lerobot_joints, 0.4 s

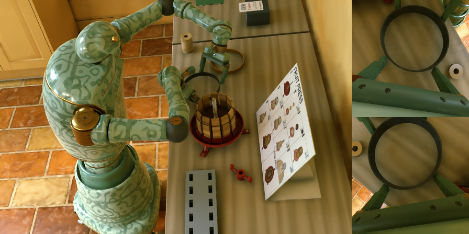R joints 100 5 -94 110 -143 87 33, 431 114 31, 28 33 -90, 77 -64 0, 110. L joints 106 48 -99 87 -92 100 -125, 524 226 41, -28 -35 -90, -77 63 0, 110. Torso joints 208. Base. Camera 660 -1294 1489, -14 66 -74, 99 6 -13
{"right_j1.pos": 99.6, "right_j2.pos": 5.2, "right_j3.pos": -94.4, "right_j4.pos": 110.3, "right_j5.pos": -143.3, "right_j6.pos": 86.7, "right_j7.pos": 33.4, "right_grip.pos": 100, "left_j1.pos": 106.1, "left_j2.pos": 47.7, "left_j3.pos": -99.4, "left_j4.pos": 86.7, "left_j5.pos": -92.5, "left_j6.pos": 99.8, "left_j7.pos": -124.9, "left_grip.pos": 100, "t1.pos": 207.9, "forward.pos": 0.0, "left.pos": 0.0, "turn_left.pos": 0.0}

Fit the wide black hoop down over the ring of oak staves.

{"right_j1.pos": 109.2, "right_j2.pos": 5.7, "right_j3.pos": -85.5, "right_j4.pos": 110.4, "right_j5.pos": -133.9, "right_j6.pos": 92.3, "right_j7.pos": 28.8, "right_grip.pos": 100, "left_j1.pos": 116.8, "left_j2.pos": 47.1, "left_j3.pos": -99.1, "left_j4.pos": 86.8, "left_j5.pos": -89.7, "left_j6.pos": 110.4, "left_j7.pos": -125.5, "left_grip.pos": 100, "t1.pos": 208.1, "forward.pos": 0.0, "left.pos": -0.1, "turn_left.pos": 0.0}
